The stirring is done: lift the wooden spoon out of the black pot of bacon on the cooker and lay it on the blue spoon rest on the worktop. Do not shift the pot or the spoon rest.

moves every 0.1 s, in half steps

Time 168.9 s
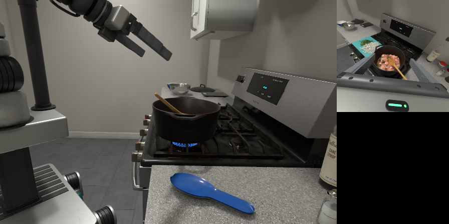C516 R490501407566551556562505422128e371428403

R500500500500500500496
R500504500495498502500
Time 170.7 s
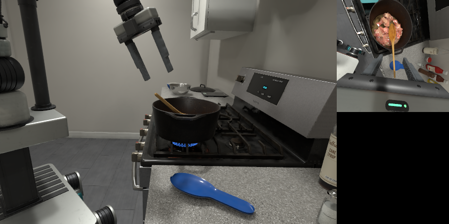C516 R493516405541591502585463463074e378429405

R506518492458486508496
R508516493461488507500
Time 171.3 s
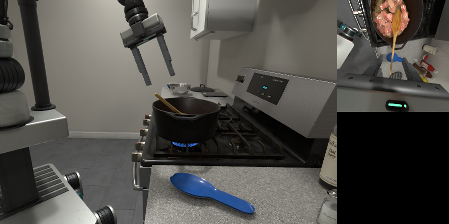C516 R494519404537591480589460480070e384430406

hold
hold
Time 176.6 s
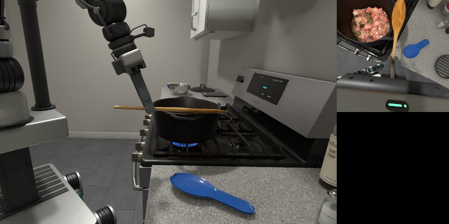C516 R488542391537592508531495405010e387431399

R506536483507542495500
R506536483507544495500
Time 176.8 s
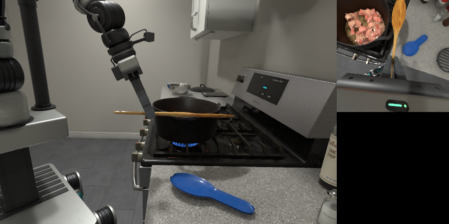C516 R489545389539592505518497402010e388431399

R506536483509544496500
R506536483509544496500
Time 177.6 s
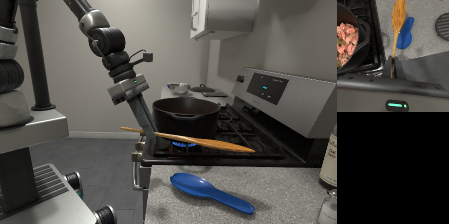C516 R491558383543590493466509406010e397434405

R506536480507542495500e540518552
R504542484506534497500e542520540
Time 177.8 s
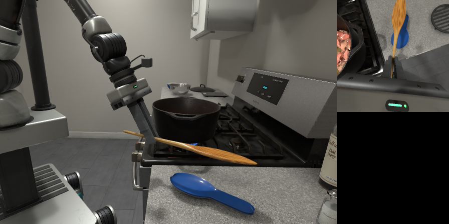C516 R491561381543590489455511412010e401435410

R502550488504524497500e543522522
R501560494501514498500e546522499
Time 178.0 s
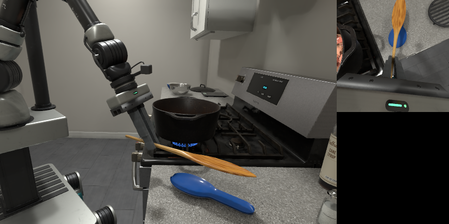C516 R491566380543589487449513415010e405437413

R501564498e545522483
R500550500e534516477
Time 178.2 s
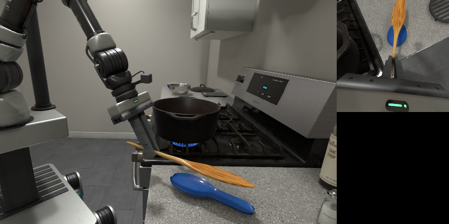C516 R491572380543589486447513416010e409439412

R498530499e520510483
R498512499e507504490
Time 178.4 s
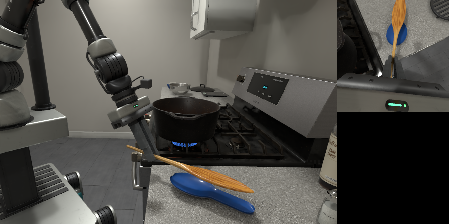C516 R491574380543589487447513416010e411440410

R500504500e502502496
Re501500498
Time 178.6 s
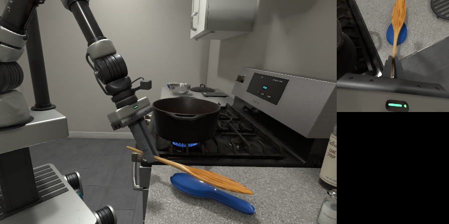C516 R491574380543589487447513416010e412440410

hold
hold
R500514500499500502500
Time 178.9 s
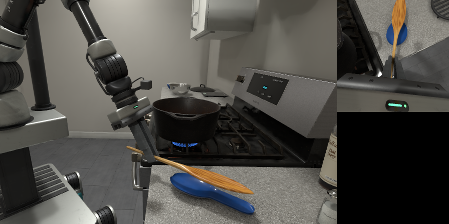C516 R491574380543589487447513416010e412440410

R499528502498500504500
R501538503497498505500
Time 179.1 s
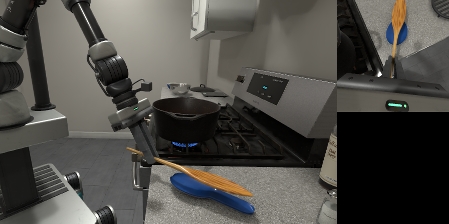C516 R491576380542590486447512416010e413441410

R501536503
R502524501
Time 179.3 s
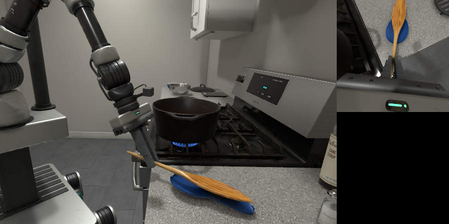C516 R491580381541590486448510415010e416443409

R500512500499500502500
hold
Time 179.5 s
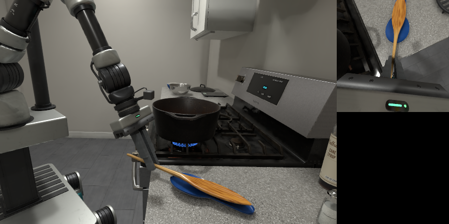C516 R491581380540590486448510415010e417444408

hold
hold
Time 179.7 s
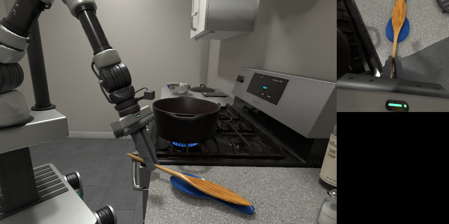C516 R491581381540591486448510415010e417444410

R500498500500500500518
hold
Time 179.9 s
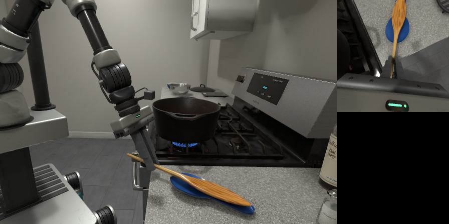C516 R491581380540591486448510415019e417444410

hold
R500500500
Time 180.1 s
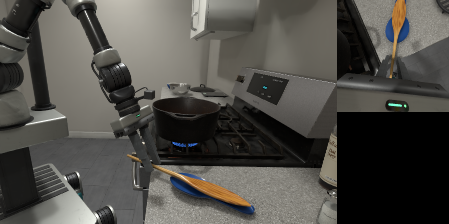C516 R491581381540591486448510415028e417444410

R500498500500500500510
R496478500
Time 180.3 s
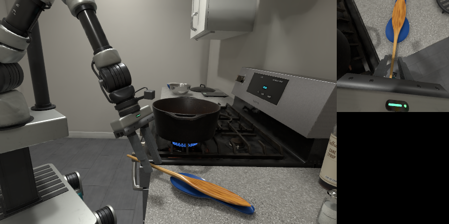C516 R491581381540591486448510415038e417444410

R492452503500500500518
R488422505
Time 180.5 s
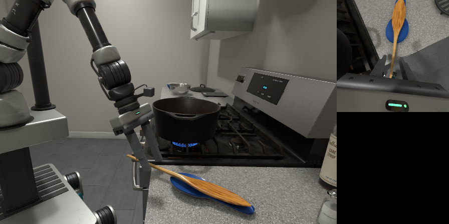C516 R491578381540591486448510415056e415442413

R488400505500500500516e433476582
R492390503e430480588
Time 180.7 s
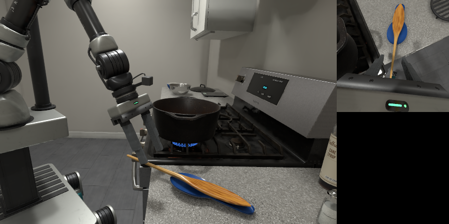C516 R490570381540591486448510415072e409440419

R495390502500500500508e437488582
R497408501e452496567
